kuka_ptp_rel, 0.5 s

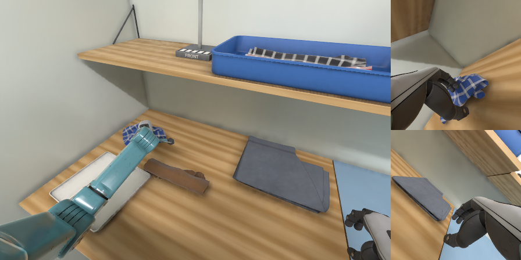R joints 23 39 -30 144 2 -87 47, 462 -199 904, 35 0 -94, 94 0 35, 40, tips 15 20 125, 21 74 125, 4 74 125. L joints 31 28 -8 87 -20 -65 56, 617 482 824, 30 31 -90, -63 -64 -43, 49, tips 15 -15 124, 21 -79 125, 4 -79 125. Torso joints 249. Base. Head 26 37. Camera 170 38 1317, 72 35 -61, 44 -90 0

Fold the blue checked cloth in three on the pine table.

R: GRIP(39.5)
L: PTP_REL {A1 0.10, A2 -0.43, A3 -0.12, A4 -2.59, A5 -0.98, A6 2.26, A7 1.22}
